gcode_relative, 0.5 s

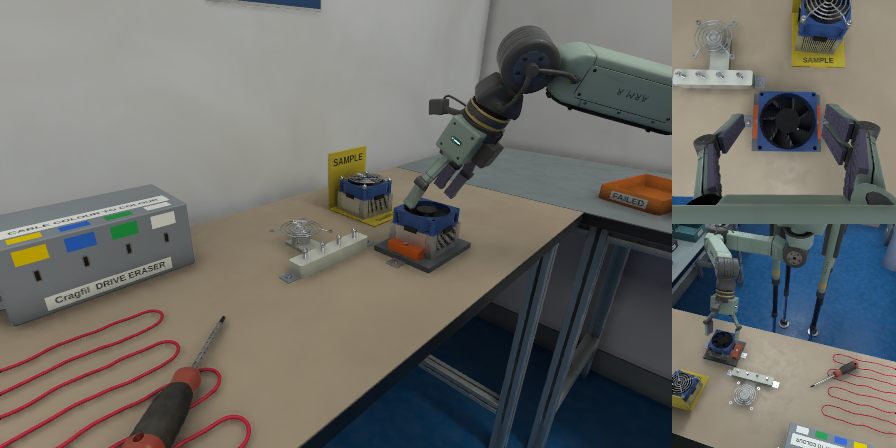R 703 -132 910, 49 4 -87, 9 -100 0, 97. Base. Camera 314 400 1128, 71 -59 -40, -64 -77 1

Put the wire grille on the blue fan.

G91 G1 X6.2 Y14.1 Z20.2
